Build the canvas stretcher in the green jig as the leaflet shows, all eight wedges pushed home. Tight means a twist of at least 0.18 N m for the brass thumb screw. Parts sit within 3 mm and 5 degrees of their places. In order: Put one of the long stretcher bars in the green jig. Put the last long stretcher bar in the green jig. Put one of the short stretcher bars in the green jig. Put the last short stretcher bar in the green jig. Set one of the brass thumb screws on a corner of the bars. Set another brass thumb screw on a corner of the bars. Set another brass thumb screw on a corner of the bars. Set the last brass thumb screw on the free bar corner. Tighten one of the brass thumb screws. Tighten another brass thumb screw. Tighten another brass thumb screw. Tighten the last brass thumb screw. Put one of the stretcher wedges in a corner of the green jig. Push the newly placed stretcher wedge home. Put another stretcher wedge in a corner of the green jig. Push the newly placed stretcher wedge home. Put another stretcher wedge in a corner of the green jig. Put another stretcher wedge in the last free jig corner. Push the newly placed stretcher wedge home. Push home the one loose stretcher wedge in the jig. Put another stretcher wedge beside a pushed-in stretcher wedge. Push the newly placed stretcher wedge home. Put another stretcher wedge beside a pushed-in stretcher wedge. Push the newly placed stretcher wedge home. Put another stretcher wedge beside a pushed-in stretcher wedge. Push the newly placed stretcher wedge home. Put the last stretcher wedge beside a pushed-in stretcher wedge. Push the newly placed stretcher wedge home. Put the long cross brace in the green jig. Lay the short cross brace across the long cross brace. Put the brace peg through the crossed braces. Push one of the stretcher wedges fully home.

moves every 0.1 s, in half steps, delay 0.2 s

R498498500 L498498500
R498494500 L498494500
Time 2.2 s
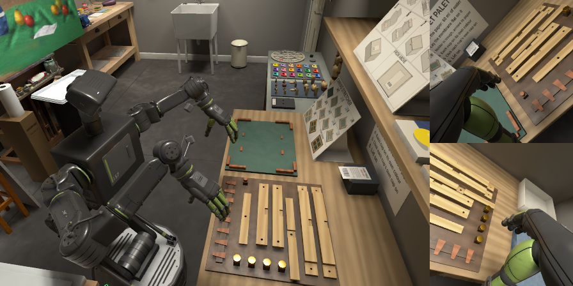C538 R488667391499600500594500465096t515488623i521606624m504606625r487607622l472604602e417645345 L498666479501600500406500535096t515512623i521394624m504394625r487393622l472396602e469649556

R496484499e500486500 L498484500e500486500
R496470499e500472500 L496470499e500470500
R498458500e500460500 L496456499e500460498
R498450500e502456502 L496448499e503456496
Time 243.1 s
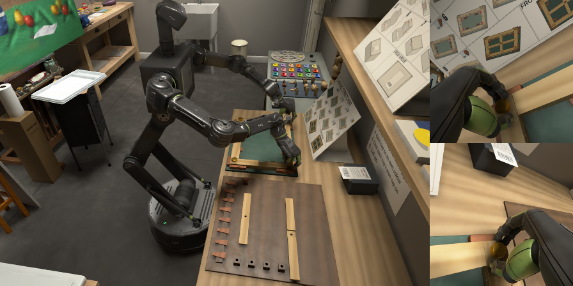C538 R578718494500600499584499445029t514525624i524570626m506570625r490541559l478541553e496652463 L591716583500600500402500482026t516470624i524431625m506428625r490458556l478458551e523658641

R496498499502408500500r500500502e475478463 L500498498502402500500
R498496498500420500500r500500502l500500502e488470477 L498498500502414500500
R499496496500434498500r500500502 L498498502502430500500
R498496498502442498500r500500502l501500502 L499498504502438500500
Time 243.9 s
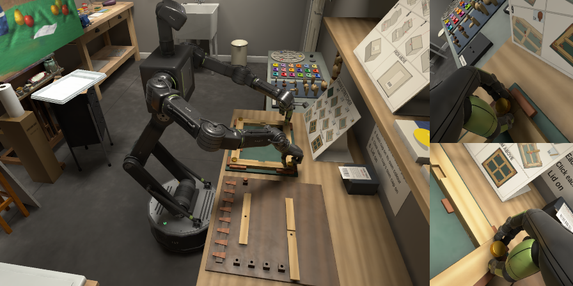C538 R577718493500600501592499539031t515524625i524570626m506570625r490541565l479539559e489646453 L592716582499600500465500406028t516472624i524431625m506428625r490458557l478458552e527659610

Lm500502500
hold
L498498502
L497498504i499501500
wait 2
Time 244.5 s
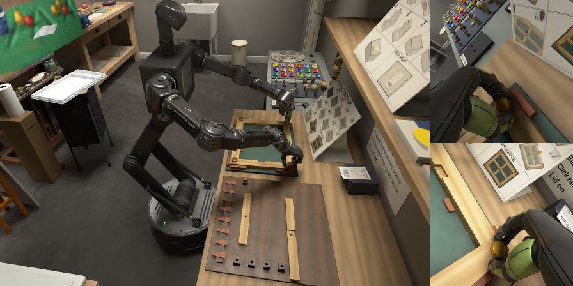C538 R577718493500600501592500539031t515524625i524570626m506570625r490541566l479539560e489646453 L592716582499600500465500406027t516472624i524431625m506428625r490458557l478458552e527659610

Rt500502500i500498500m500499500 Lt499502501i500499500r500500502l501501502
R497496504500506500500t500506500i500494500m500495500 L498498502500506500500t499498501m500499500r500501509l501503508
R497496504500512500500 L496498501500512500500
R498498502500514500500t500505500i500499500m500495500 L496498501500512500500t500496500
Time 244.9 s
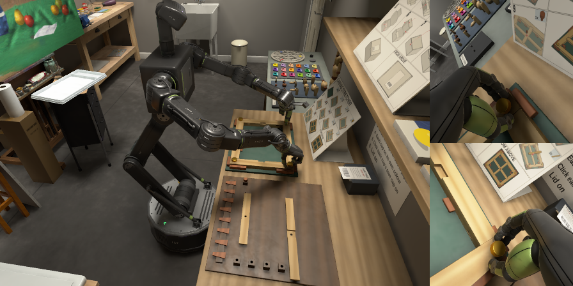C538 R577718493500600501593500537027t515526625i524568626m506569625r490541566l479539560e489646453 L592716582498600500463500407029t515473624i523430625m506428625r490459560l478460555e527660610

R496498501498514500500t500502499i499497499m500499499e506492503 L497498504500514500500t500498499i500502500m500502500e504496513
R496498501498514500500t501510497i499493498m500496498r500500498l500500498 L498498502500514500500t500492497i500505499m500505499r500500498l501499498
R498498502500514500500t502516494i498489497m500492496r500500497l501500497 L498496502500514500500t501486495i499509498m500508498r500500497
R498498502500514500500t501513496i499491497m500493497 L496496501500514500500t501486496m500507498l501500497
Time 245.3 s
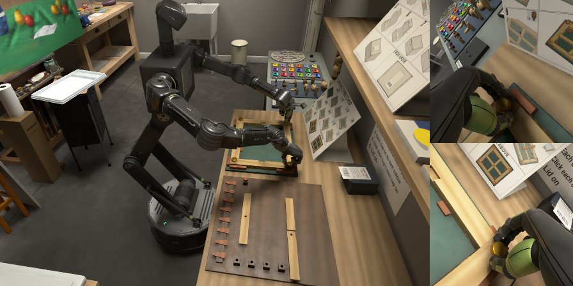C538 R577718494500600500596500527021t515531624i524566626m506567625r490541565l478539559e490645453 L592716583499600501454500411023t515468623i523431625m506429625r490459566l479461559e527659614

R498498502500518500500i499491498m500493498r500500497l501501497 L498496502500518500500t501488496m500507498r500500497l501500497
R498498502500542502500t502513496r500500497e502526511 L498496502498544500500t500487496i499508498m500508498r500500497
R498498502500568502500l500500498 L496496501498572500500i499509498l500500498
R497498504500586500500r500500497l500500498 L493498503500590500500t500486495m500509497r500500497l500500498
